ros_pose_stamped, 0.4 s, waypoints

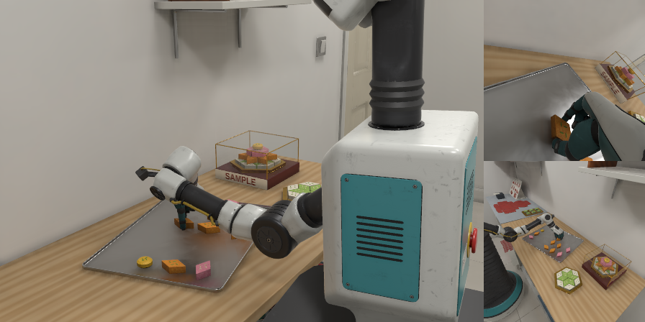R 627 -392 20, 1 0 -100, 50 -87 0, 17, tips 15 23 125, 15 68 126, 6 44 74, -10 40 66, -21 39 59. Base. Camera -116 653 610, 45 -84 -32, -88 -47 -2
pose: {position: {x: 0.6267, y: -0.3916, z: 0.0202}, orientation: {x: -0.966, y: -0.257, z: -0.003, w: 0.001}}
gripper: {position: 0.0174}
thumb: {thumb_x: 0.0149, thumb_y: 0.0233, thumb_z: 0.1250}
index: {index_x: 0.0148, index_y: 0.0680, index_z: 0.1263}
middle: {middle_x: 0.0063, middle_y: 0.0435, middle_z: 0.0740}
ring: {ring_x: -0.0098, ring_y: 0.0399, ring_z: 0.0660}
little: {little_x: -0.0210, little_y: 0.0388, little_z: 0.0593}
base: {forward: 0.0000, left: 0.0000, turn_left: 0.000}

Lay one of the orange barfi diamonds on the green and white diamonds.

pose: {position: {x: 0.6264, y: -0.3909, z: 0.0300}, orientation: {x: -0.966, y: -0.257, z: -0.003, w: 0.001}}
gripper: {position: 0.0018}
thumb: {thumb_x: 0.0160, thumb_y: 0.0312, thumb_z: 0.1235}
index: {index_x: 0.0159, index_y: 0.0614, index_z: 0.1244}
middle: {middle_x: 0.0063, middle_y: 0.0437, middle_z: 0.0698}
ring: {ring_x: -0.0098, ring_y: 0.0399, ring_z: 0.0617}
little: {little_x: -0.0211, little_y: 0.0388, little_z: 0.0561}
base: {forward: 0.0000, left: 0.0001, turn_left: 0.000}
